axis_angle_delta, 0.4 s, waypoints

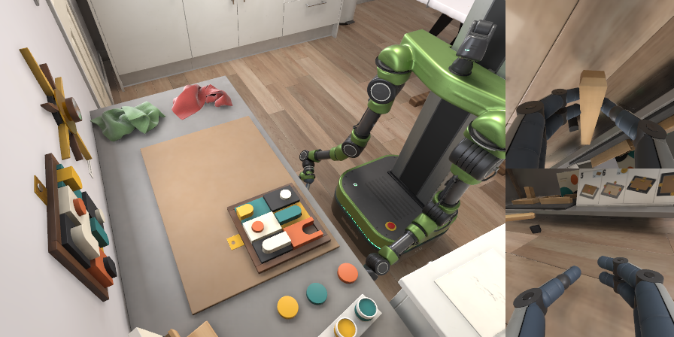R 378 -324 91, 86 40 -31, 42 -91 0, 22, tips 0 -20 145, 12 19 146, -12 19 146. L 489 259 91, 49 -16 -86, 76 57 32, 20, tips 0 20 145, 12 -18 146, -12 -17 145. Base. Camera 1030 560 1542, -26 -60 -76, -91 42 -1

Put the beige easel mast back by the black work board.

right position: 0.0 0.0 0.0; rotation: 0.98 0.22 -0.04 0.1; thumb: 0.0 0.0 0.0; index: 0.0 0.0 0.0; middle: 0.0 0.0 0.0
left position: 1.9 -0.9 2.5; rotation: -0.36 -0.76 -0.54 12.6; gripper: 0.5; thumb: 0.0 -2.2 -0.9; index: 0.0 1.9 -0.7; middle: 0.0 1.7 -0.7
base: 0.0 0.0 0.0
